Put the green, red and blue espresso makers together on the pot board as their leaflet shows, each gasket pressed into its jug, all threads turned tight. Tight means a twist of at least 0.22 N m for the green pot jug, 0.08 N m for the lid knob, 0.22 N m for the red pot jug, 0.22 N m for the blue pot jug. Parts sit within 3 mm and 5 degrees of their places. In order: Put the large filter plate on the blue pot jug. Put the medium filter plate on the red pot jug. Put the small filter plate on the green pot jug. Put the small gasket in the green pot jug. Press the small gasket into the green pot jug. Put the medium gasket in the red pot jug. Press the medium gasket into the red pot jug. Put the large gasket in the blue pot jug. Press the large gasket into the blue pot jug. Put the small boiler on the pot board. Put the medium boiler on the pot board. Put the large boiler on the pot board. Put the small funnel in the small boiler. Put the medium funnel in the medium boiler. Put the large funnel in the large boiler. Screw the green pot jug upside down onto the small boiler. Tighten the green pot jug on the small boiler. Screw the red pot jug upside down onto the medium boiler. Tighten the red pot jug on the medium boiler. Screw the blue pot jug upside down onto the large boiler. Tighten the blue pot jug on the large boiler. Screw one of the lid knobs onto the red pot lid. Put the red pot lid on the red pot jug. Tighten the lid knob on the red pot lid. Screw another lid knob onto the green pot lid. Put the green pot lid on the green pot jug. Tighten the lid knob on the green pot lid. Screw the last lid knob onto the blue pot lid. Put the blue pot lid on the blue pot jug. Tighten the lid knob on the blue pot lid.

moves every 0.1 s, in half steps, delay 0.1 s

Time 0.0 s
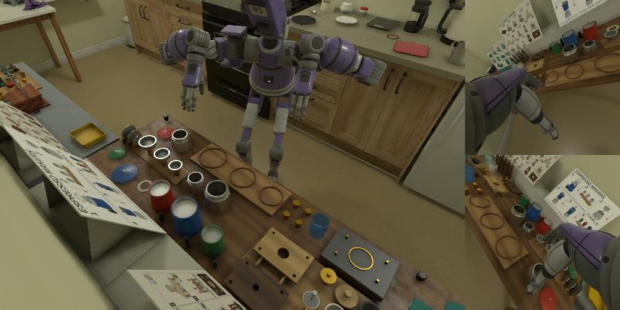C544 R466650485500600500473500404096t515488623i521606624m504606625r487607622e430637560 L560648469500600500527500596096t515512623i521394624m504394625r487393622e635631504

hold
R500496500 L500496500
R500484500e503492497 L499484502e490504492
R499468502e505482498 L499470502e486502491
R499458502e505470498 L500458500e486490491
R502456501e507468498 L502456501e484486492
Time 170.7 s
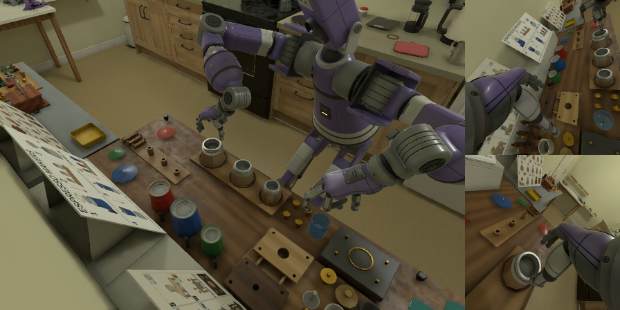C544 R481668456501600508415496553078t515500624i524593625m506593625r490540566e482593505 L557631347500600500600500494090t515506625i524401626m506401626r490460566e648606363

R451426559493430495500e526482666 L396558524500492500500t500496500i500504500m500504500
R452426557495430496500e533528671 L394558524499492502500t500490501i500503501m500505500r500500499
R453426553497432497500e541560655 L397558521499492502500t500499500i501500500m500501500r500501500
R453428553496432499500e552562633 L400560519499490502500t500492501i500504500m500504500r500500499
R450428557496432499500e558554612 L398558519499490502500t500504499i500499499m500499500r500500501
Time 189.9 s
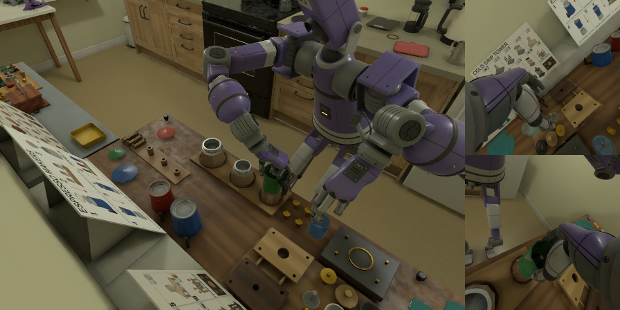C544 R535673408499600501597501478060t515510624i524584626m506585625r489543556e487609477 L557631346499600501581500559075t515498624i524408626m506409625r490459566e645615362

R500506500498604499500
R559524519515592486500
R526510511508598490500t500526496i499488499m500488498
R465492498495598515500e725316410
R455494495493590514500e643426451
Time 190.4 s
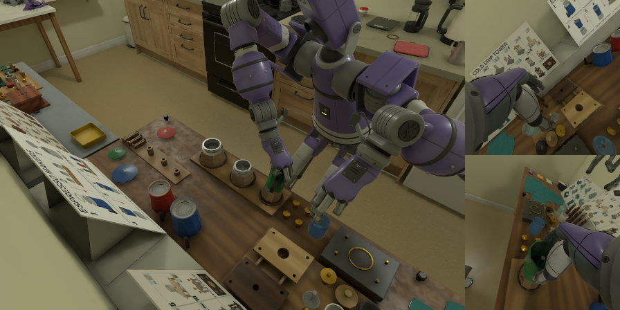C544 R539673408504600503533501406059t512509624i524583625m505583625r489543555e508568471 L557631346500600501581500559075t515498624i524408626m506409625r490459566e645615361

R466494499498564506500e564472480
R485498501502530501500t501525497i498487499m500488498e511494500
R498498499500520500500
R501496498499512502500
hold
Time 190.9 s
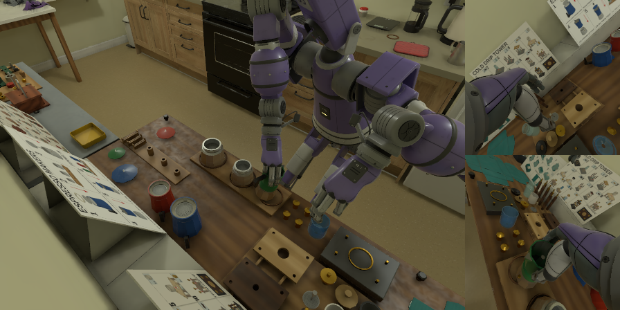C544 R535673408501600500491500400059t513509624i524583625m506584625r489543555e525559465 L557631346500600501581500559075t515498624i524408626m506409625r490459566e645615361

hold
hold
R500498500
Rt500525497i499488499
hold
hold
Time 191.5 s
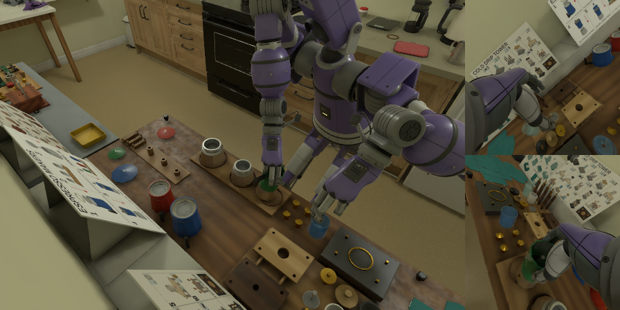C544 R535673408501600500491500400059t513509624i524583625m506584625r489543555e526558464 L557631346500600501581500559075t515498624i524408626m506409625r490459566e645615361

hold
hold
Re485502505
Re466508511
Re453514517
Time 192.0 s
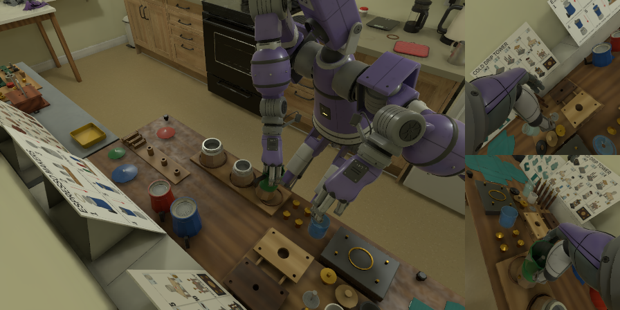C544 R535673408501600500491500400059t511509624i525583625m506584625r489543555e525559465 L557631346500600501581500559075t515498624i524408626m506409625r490459566e645615361

Re450520521
Re450524522
Re447528524
Re443536524
Re440544525
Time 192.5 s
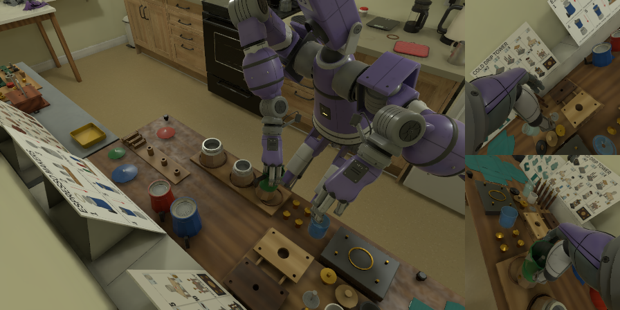C544 R535673408501600500491500400059t511509624i525583625m506584625r489543555e511565470 L557631346500600501581500559075t515498624i524408626m506409625r490459566e645615361

Re437554528
Re436564530
Re438576531
Re445586529
Rt503525497m500487497e451590529
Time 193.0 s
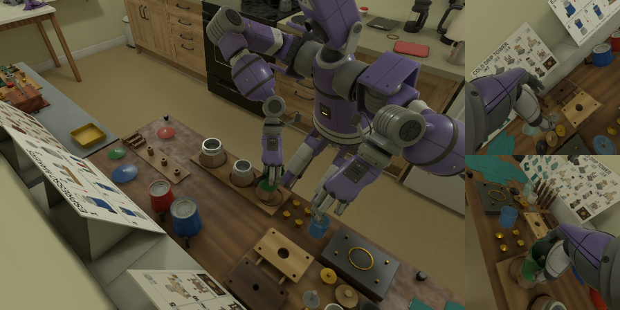C544 R535673408501600500491500400059t511509624i525583625m506584625r489543555e494581478 L557631346500600501581500559075t515498624i524408626m506409625r490459566e645615362

Re458598528 Le500502500
R502498501e467604527
Re477608524
Re490608518
R500500500e496572511
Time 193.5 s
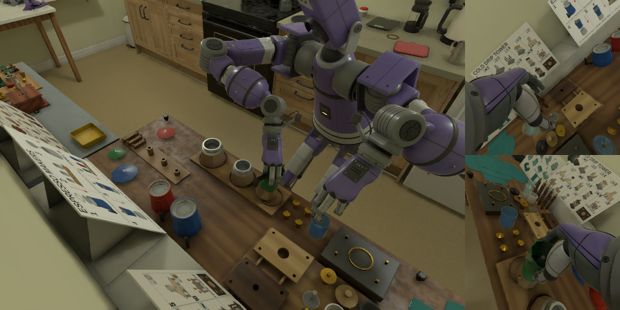C544 R535672408501600500491500400059t512509624i525583625m506584625r489543555e484608485 L557631346499600500581500559075t515498624i524408626m506409625r490459566e645615362

Re501528504
hold
hold
hold
R500494500
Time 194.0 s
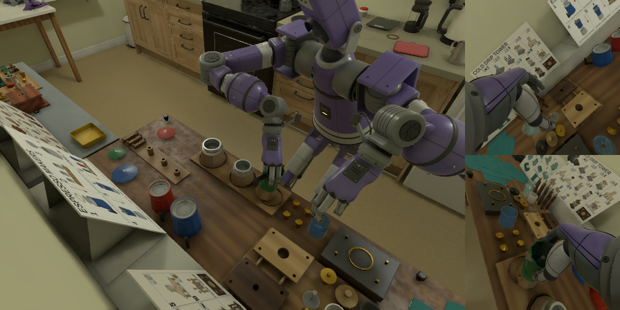C544 R535673408501600500491500400059t512509624i525583625m506584625r489543555e483618487 L557631346500600501581500559075t515498624i524408626m506409625r490459566e645615362

R500490500t503537492i498482498m500482495r501500501
R500490500t504546487i498477496m500477493
Rt505547486
R500496500t505548486i497476496m500476493
Rr500500499
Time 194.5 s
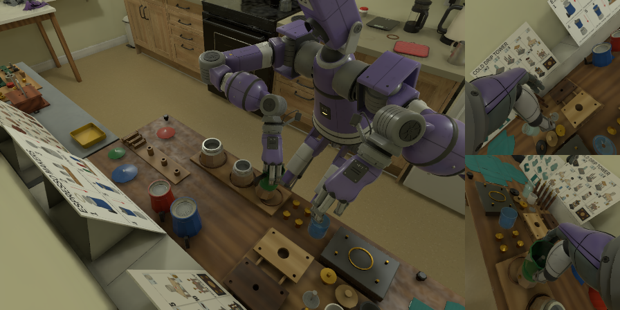C544 R535671408501600500491500400058t511510624i525582625m506583625r490543556e483617487 L557631346500600501581500559075t515498624i524408626m506409625r490459566e645615362

hold
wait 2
R503500499493500489500
R504504499488500479500
R504504501488500479500
R504502501492500487500t507547486m499475493
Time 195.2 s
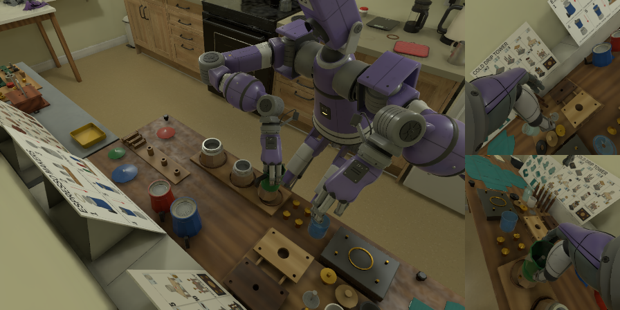C544 R536672408509600496491496400058t511510624i525582625m506583625r490543555e482621491 L557631346500600501581500559075t515498624i524408626m506409625r490459566e645615362

R503500499496500492500
hold
R500498500
hold
hold
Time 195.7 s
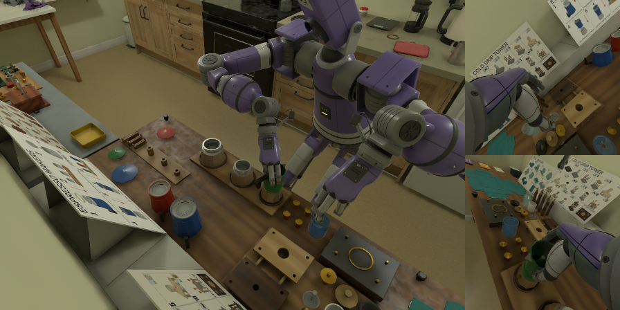C544 R536672407516598492491494401058t512510624i525582625m506583625r490543555e482623494 L557631346500600501581500559075t515498624i524408626m506409625r490459566e645615362

hold
R500502500
R500506500498500499500
R500506500
R500506500
R500506500501500498500
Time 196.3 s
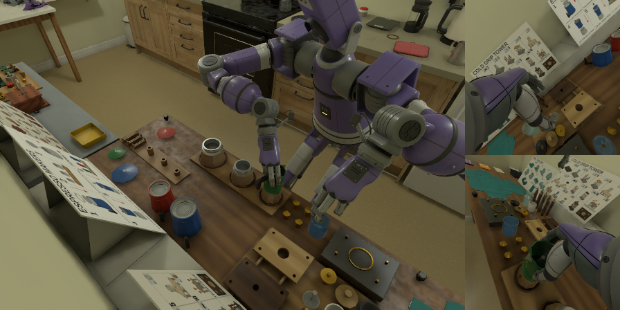C544 R536674407516598491491493401058t512510624i525582625m506583625r490543555e482624494 L557631346500600501581500559075t515498624i524408626m506409625r490459566e645615362

R500504500
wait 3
Rt503525497i499488499m500487498
Rt499500500i500499500m500499500
Rt500499500i500501500m500501500
Rt500499500i500502500m500502500
Rt500499500i500502500m500502500
Rt500499500i500503500m500502500
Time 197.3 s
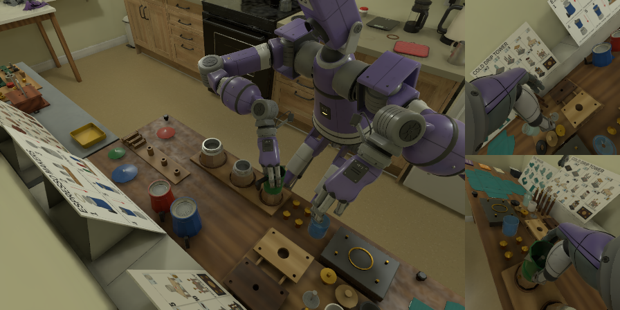C544 R536674407517598491491493401063t512507624i525584625m506585625r490543555e482625494 L557631346500600501581500559075t515498624i524408626m506409625r490459566e645615362

Rt501492499i499508500m500508500r500499504
Rt502490499i499512500m500513500r500497506
Rt502492500m500510500r500497507
Ri500503500m500504500r500499506
Rt501500501i500499500m500498500r500500504
Rt501501500r500501503
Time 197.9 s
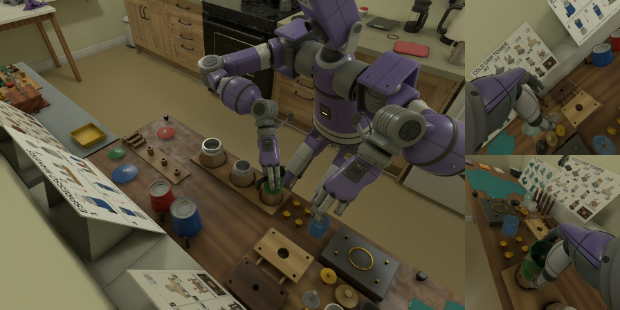C544 R536674407517598492491493401086t514497624i524597625m506598625r490540563e482625494 L557631346500600501581500559075t515498624i524408626m506409625r490459566e645615362

Rt501501500r500500502
hold
R500500500499482504500
R500498500497452509500e494466506
R500498500495432513500
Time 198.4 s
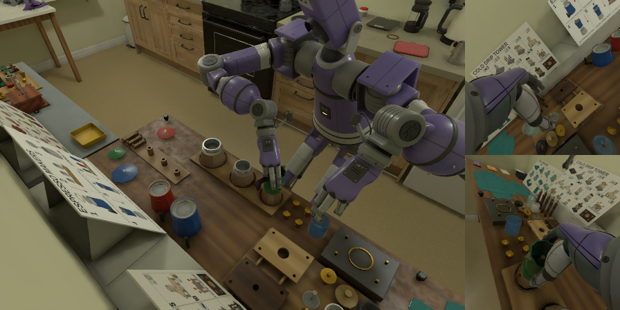C544 R536674408515599493502492400083t515498624i524595626m506596625r490540566e482624495 L557631346500600501581500559075t515498624i524408626m506409625r490459566e645615362

R500496500495426513500
R498496499495428513500
R499496497496428511500
R499496497500424513500
R500496500502424511500
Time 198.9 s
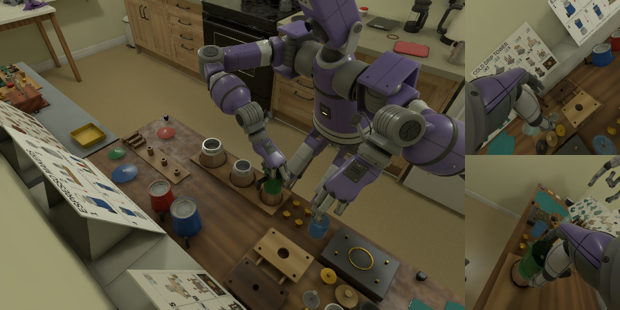C544 R536674408506600497565493425083t515498624i524595626m506596625r490540566e482615492 L557631346500600500581500559075t515498624i524408626m506409625r490459566e645615362

R502496501501430509500
R503498499502444507500
R500498500502460505500
R500500500501482503500
R500500500
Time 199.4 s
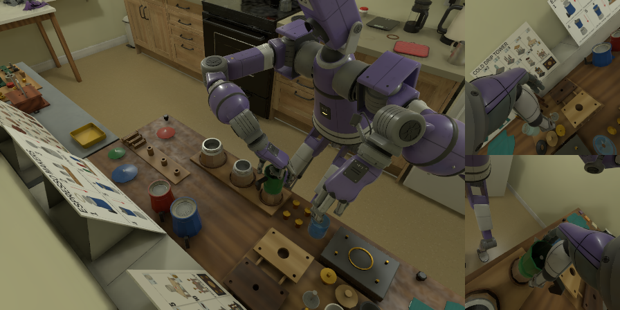C544 R536673408501600500594499466083t515498624i524595626m506596625r490540566e485619481 L557631346500600500581500559075t515498624i524408626m506409625r490459566e645615362

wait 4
Rt500502500i500499500m500498500
Rt500505500i500496500m500495500
Rt500505500i500496500
Rt500505500i500496500m500495500
Rt500505500i500496500m500495500
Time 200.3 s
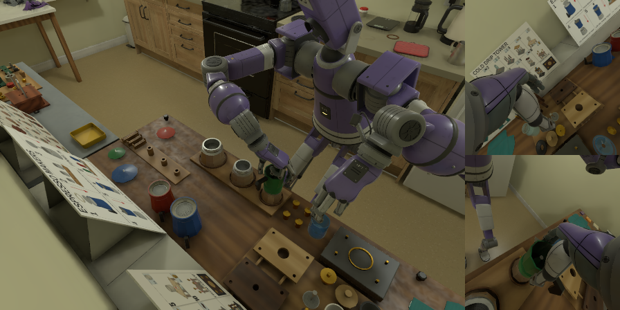C544 R536673408500600500595500467077t515501624i524593626m506592625r490540566e486620481 L557631346500600501581500559075t515498624i524408626m506409625r490459566e645615362

Rt500505500i500495500m500495500
Rt500505500i500495500m500495500
Rt500505500i500495500m501500500
Rt500505500i500495500
R500502500t500507500i499497500m500496499r500500499
R500504500t501515499i499493500m499491499r500500497
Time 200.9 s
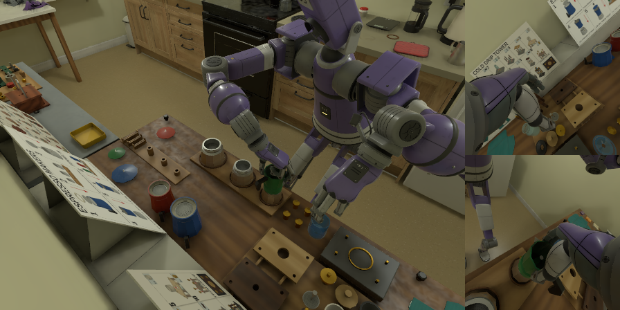C544 R536673408500600500594500467064t515508624i524586625m507588625r490540566e486620481 L557631346500600501581500559075t515498624i524408626m506409625r490459566e645615362

R500506500t501523497i499488499m499487498
R500508500m500489498r500500497
Rt502524497i499487499m500487498r500500497
R498506499500502500500
R498506499500534500500r500500497
